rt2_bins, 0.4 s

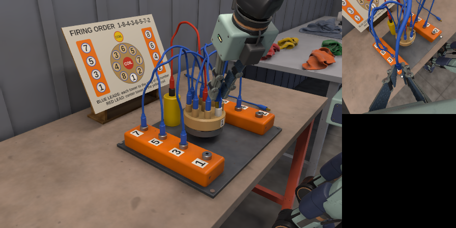R 271 483 1071, 41 -25 -88, -51 -86 0, 16. Base. Camera -32 1007 1311, 58 -68 -45, -76 -65 0

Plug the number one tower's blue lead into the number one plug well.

0 130 120 81 118 112 183 255 128 128 128
